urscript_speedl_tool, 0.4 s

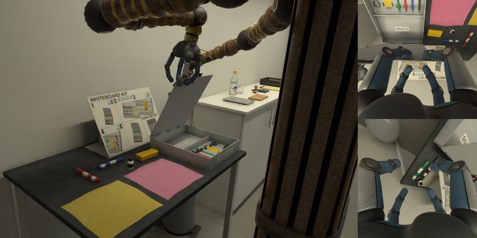R 13 421 1620, -24 92 -30, -69 -39 -61, 108, tips 0 -70 179, 58 0 179, 0 58 179, -56 0 179. L 13 192 1210, -20 97 16, 13 19 -97, 50, tips 0 35 179, 35 0 179, 0 -35 179, -35 0 179. Base. Camera 560, 2 30 95, 100 -6 0

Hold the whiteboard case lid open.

speedl(in_tool([-0.021, 0.051, 0.063, 0.02, -0.01, 0.71]), a=5) # right
rq_move(161) # right
set_thumb([0.000, 0.040, 0.000]) # right
set_index([-0.035, 0.000, 0.000]) # right
set_middle([0.000, -0.035, 0.000]) # right
set_ring([0.035, 0.000, 0.000]) # right
speedl(in_tool([0.125, 0.128, 0.047, 0.26, -0.25, 0.02]), a=5) # left
rq_move(190) # left
set_thumb([0.000, 0.000, 0.000]) # left
set_index([0.000, 0.000, 0.000]) # left
set_middle([0.000, 0.000, 0.000]) # left
set_ring([0.000, 0.000, 0.000]) # left
set_base([0.000, 0.000, 0.000])
